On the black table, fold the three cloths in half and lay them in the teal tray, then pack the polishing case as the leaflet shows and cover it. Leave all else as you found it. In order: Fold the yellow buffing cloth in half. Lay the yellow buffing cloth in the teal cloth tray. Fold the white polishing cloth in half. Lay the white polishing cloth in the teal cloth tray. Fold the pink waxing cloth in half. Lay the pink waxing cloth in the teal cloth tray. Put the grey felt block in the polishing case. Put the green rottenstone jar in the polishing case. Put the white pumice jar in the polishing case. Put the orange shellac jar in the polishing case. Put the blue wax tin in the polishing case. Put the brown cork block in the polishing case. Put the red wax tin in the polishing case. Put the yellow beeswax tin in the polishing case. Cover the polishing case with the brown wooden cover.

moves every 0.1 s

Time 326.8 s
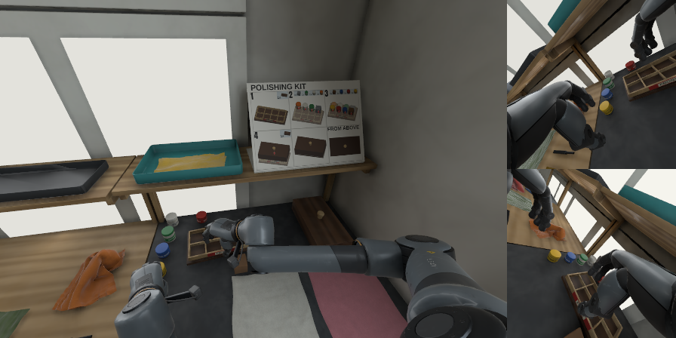C532 R471633351479597514421474555055t517511624i527583624m506583624r484583621e589589309 L438633318485597521556526421056t517489623i527417625m506417625r484417621e395604223 E475532

Re492537476
Re489537474
R500500500e485537472
R500499501e481536470
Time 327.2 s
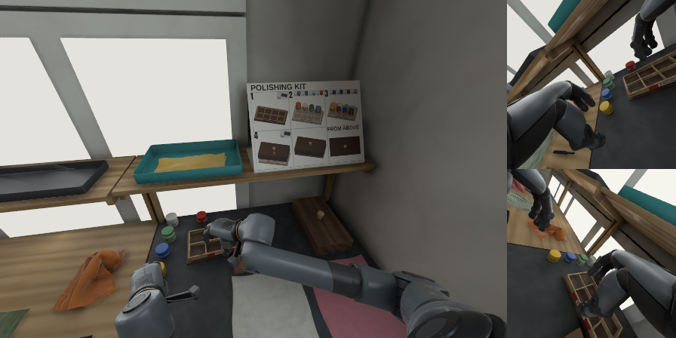C532 R471633351479597514421474555055t517511624i527583624m506583624r484583621e584605298 L438633318485597521556526421056t517489623i527417625m506417625r484417621e395604223 E475532

Re477535469
Re475531470
R500500500
Re494506493
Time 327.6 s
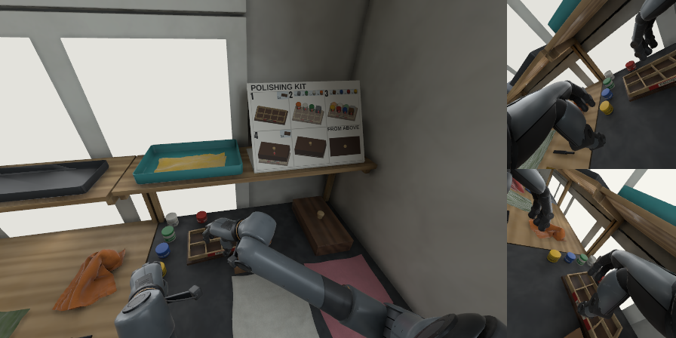C532 R471633351479597514421474555055t517511624i527583624m506583624r484583621e576617287 L438633318485597521556526421056t517489623i527417625m506417625r484417621e396604224 E475532

hold
hold
hold
B500500498
B500500490
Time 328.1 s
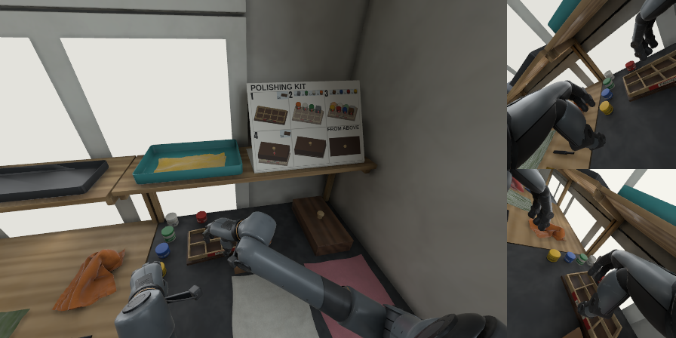C532 R471633351479597514421474555055t517511624i527583624m506583624r484583621e575617286 L438633318485597521556526421056t517489623i527417625m506417625r484417621e396604223 E475532

B500500477
R502500500 L501500501 B500500462
L502500501 B500500449
R502500501 B500500440
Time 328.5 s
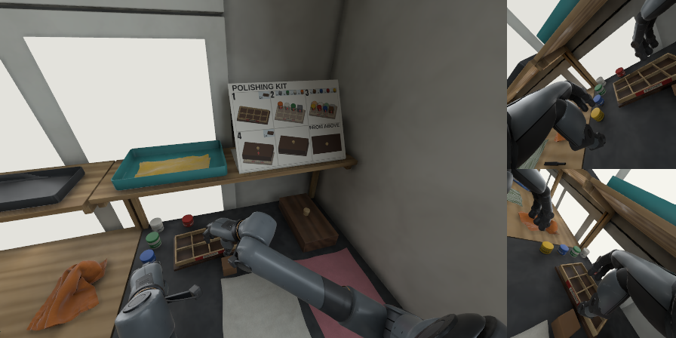C532 R472633351479597514421475555055t517511624i527583624m506583624r484583621e576617286 L438633318485597521556526421056t517489623i527417625m506417625r484417621e396604224 E475532

B500500433
L501499500 B500500428
B500500424
R501500500500501500500 B500500423
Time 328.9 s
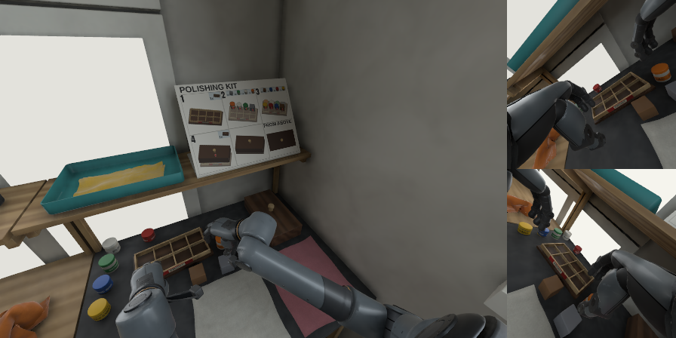C532 R472633351479597514421475555055t517511624i527583624m506583624r484583621e576617286 L438633318485597521556526421056t517489623i527417625m506417625r484417621e396604224 E475532

B500500425
B500500430
B500500438
B500500447
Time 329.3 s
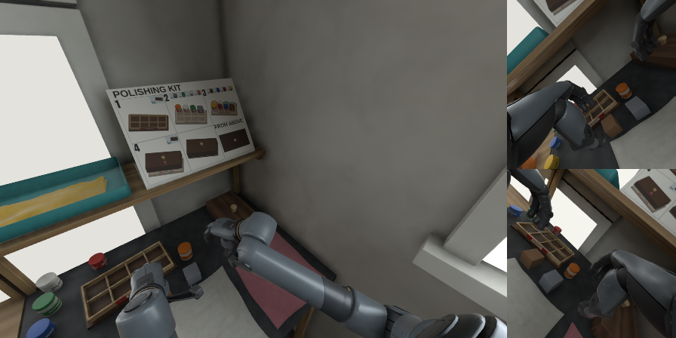C532 R472633351479597514421475556055t517511624i527583624m506583624r484583621e575617286 L438633318485597521556526421056t517489623i527417625m506417625r484417621e396604224 E475532

B500500458
R499500499 L499500499 B500500471
B500500485
R498499499501499500500 L498500499 B497500496
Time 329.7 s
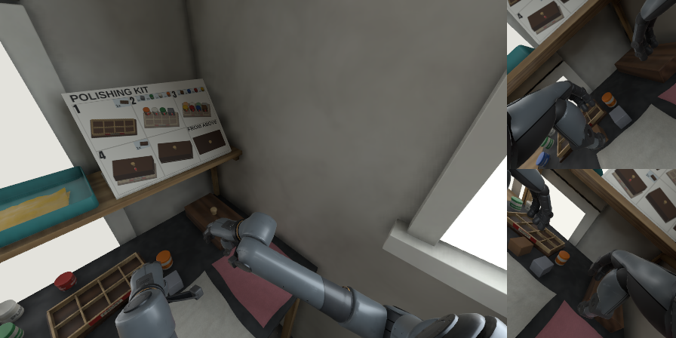C532 R472633351479597514421474556055t517511624i527583624m506583624r484583621e575617286 L438633318485597521556526421056t517489623i527417625m506417625r484417621e395604224 E475532

B487500501
R499499499500500500500 B473500502
B460500501
L503497495 B449500500
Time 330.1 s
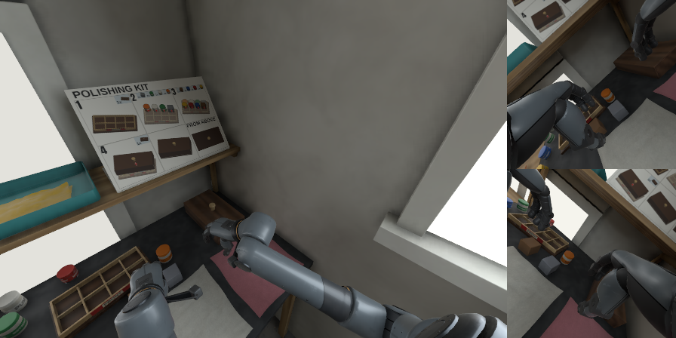C532 R472633351479597514421475556055t517511624i527583624m506583624r484583621e576617285 L438633317486597520556525421056t517489623i527417625m506417625r484417621e396604222 E475532

B442500499
B439500499
B440500499
B444500500
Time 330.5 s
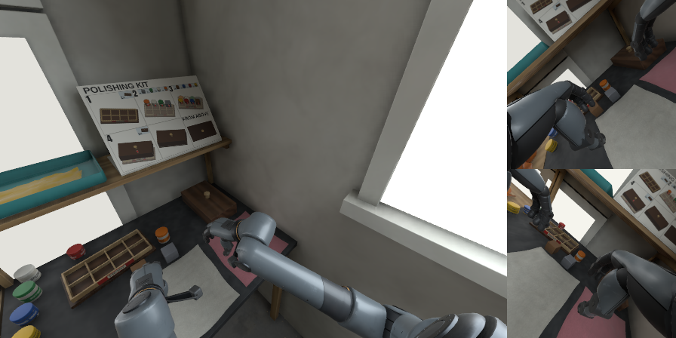C532 R471633351479597515421474556055t517511624i527583624m506583624r484583621e575617286 L438633318485597521556526421056t517489623i527417625m506417625r484417621e395604224 E475532

B451500500
B461500500
B475500500
B489500500
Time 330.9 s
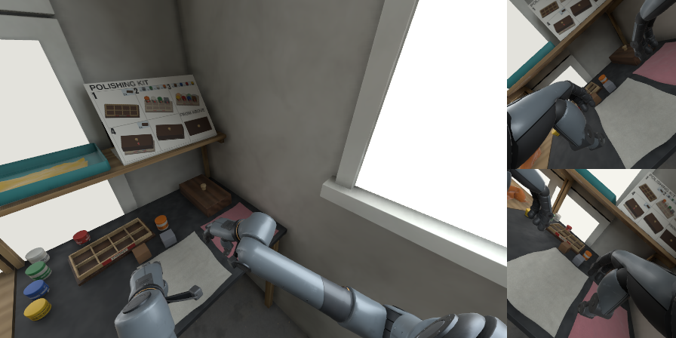C532 R471632352478596515421474555055t517511624i527583624m506583624r484583621e574617287 L438632318485597521556526421056t517489623i527417625m506417625r484417621e395604225 E475532

hold
hold
hold
R501499498
